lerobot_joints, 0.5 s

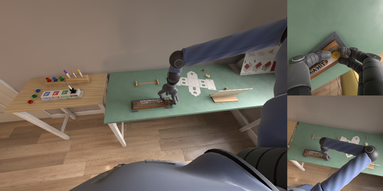R joints 103 47 -122 126 -67 -6 -63, 580 -258 828, -1 0 -100, -67 -74 1, 18, tips 0 -21 158, 15 20 160, -15 19 160. Torso joints 688. Base. Camera 131 -17 1498, 62 -8 -78, -14 -99 0
{"j1.pos": 102.5, "j2.pos": 47.4, "j3.pos": -122.2, "j4.pos": 126.2, "j5.pos": -66.9, "j6.pos": -6.2, "j7.pos": -63.0, "grip.pos": 12, "thumb_x.pos": 0.0, "thumb_y.pos": -21.2, "thumb_z.pos": 158.0, "index_x.pos": 15.2, "index_y.pos": 19.8, "index_z.pos": 160.2, "middle_x.pos": -15.2, "middle_y.pos": 19.2, "middle_z.pos": 159.7, "t1.pos": 688.2, "forward.pos": 0.0, "left.pos": 0.0, "turn_left.pos": 0.0}

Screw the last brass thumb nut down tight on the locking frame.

{"j1.pos": 101.3, "j2.pos": 48.2, "j3.pos": -120.4, "j4.pos": 126.4, "j5.pos": -68.1, "j6.pos": -6.9, "j7.pos": -37.0, "grip.pos": 0, "thumb_x.pos": 0.0, "thumb_y.pos": -11.4, "thumb_z.pos": 154.1, "index_x.pos": 15.2, "index_y.pos": 11.5, "index_z.pos": 156.8, "middle_x.pos": -15.2, "middle_y.pos": 11.0, "middle_z.pos": 157.0, "t1.pos": 688.1, "forward.pos": 0.0, "left.pos": 0.0, "turn_left.pos": 0.0}
